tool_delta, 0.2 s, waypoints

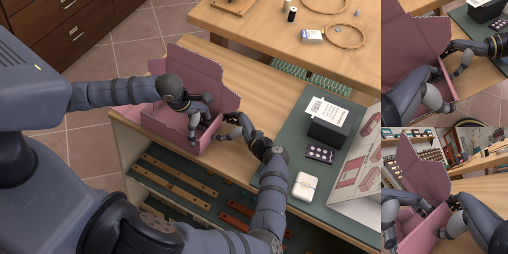R 108 957 764, -86 42 28, 22 -18 96, 63, tips 14 7 124, 21 85 125, 4 85 125, -13 85 121, -27 87 109. L 53 949 718, 12 91 -41, -51 -29 -81, 73, tips 15 -3 124, 21 -90 126, 4 -90 125, -13 -90 121, -27 -90 109. Base. Camera 1800, 2 78 62, 100 -3 0

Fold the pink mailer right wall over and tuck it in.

R504499508500501500485t508509500i501493500m500499500r500500500 L508504498492501499487t499494502i509498501m500495500r500494500l499494497 B500500500
